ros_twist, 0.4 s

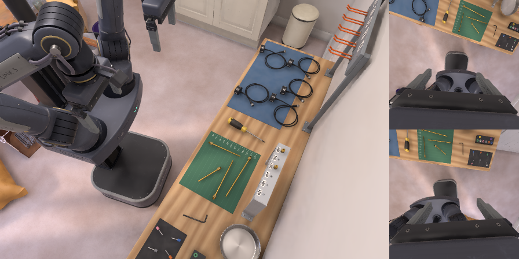R 319 -199 549, 0 0 -100, 0 -100 0, 110. L 368 78 564, 0 0 -100, 0 -100 0, 110. Base. Camera 633 -450 1036, -16 46 -87, 95 30 -1

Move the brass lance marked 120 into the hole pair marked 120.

right_twist: {linear: {x: 0.002, y: -0.001, z: -0.001}, angular: {x: 0.00, y: 0.01, z: 0.00}}
right_gripper: {position: 0.110}
left_twist: {linear: {x: 0.003, y: -0.002, z: 0.000}, angular: {x: 0.00, y: 0.01, z: 0.00}}
left_gripper: {position: 0.110}
cmd_vel: {linear: {x: 0.269, y: -0.062}, angular: {z: -0.303}}
